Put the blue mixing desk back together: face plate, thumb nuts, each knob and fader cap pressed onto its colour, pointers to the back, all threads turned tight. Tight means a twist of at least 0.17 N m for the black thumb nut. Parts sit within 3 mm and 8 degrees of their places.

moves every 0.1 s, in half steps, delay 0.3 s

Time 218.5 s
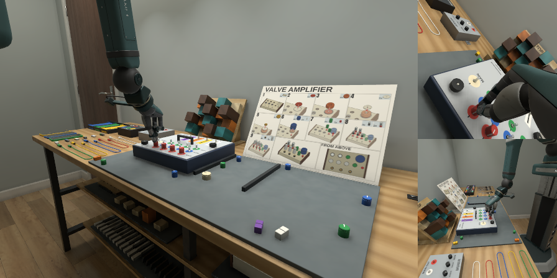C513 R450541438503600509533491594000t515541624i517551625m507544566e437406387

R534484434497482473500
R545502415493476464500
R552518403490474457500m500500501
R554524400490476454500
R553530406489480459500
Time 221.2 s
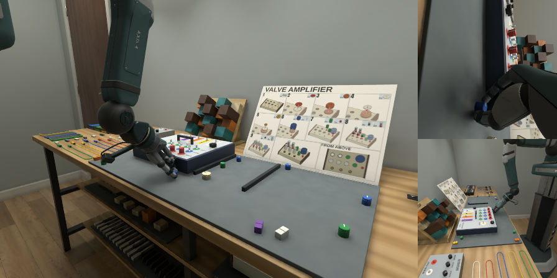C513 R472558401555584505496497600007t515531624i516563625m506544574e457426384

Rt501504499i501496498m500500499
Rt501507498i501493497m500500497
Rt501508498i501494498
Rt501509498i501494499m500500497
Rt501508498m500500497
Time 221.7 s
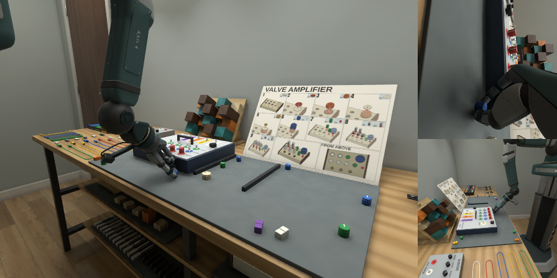C513 R472558401555584505496497600005t515532624i516559625m506544573e457426384

Rm500500497
Ri501493497m500500497
hold
Rm500500497
hold
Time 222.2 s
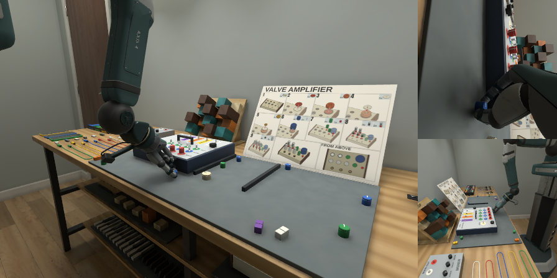C513 R472558401555584505496497600004t515533624i516560626m506544569e457426384

hold
Ri500494499m500500497
R500490500
R500472500
R501448503i501493498m500501498
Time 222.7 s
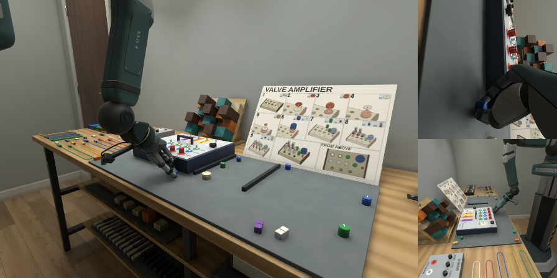C513 R472558401555584505496497600004t515533624i516560625m506544566e457426384

R504424509
R508418521
R513426533500498500500
R518446548
R524468565500496500500
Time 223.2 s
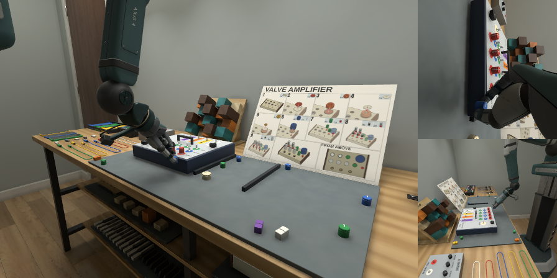C513 R473543404554584505496497600004t515533624i516560625m506545563e454410381

R528490575500496500500
R526506573500496500500
R519518555
R510526531
R504522514
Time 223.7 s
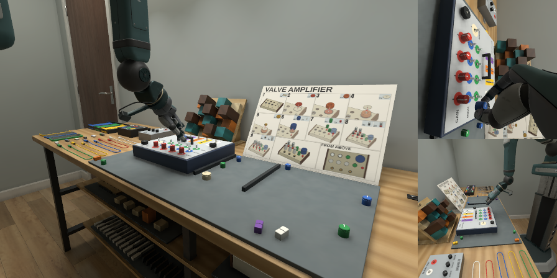C513 R479536418554584506493497600004t515533624i516560625m506545562e451402379

hold
hold
hold
hold
R500506500
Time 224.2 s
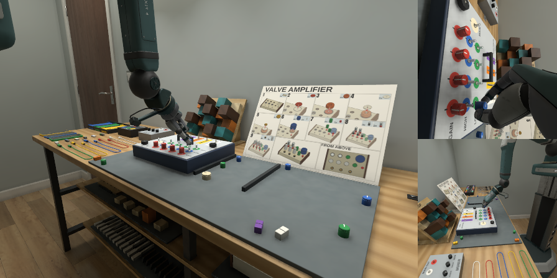C513 R481540425554584507492497600004t515533624i516560625m506545562e451408381

R500512500
R500514500
R502512501
R502512501
R500514500
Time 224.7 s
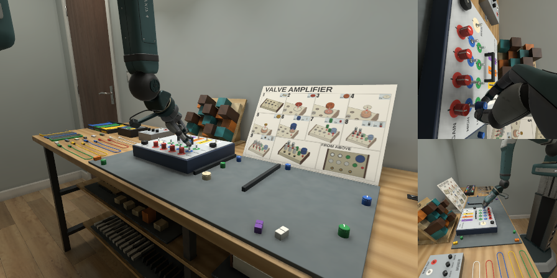C513 R481542424554584507492497600004t515533624i516560625m506545562e452409382

hold
hold
hold
Rt501505498i501495498
Rt500502500i500498500
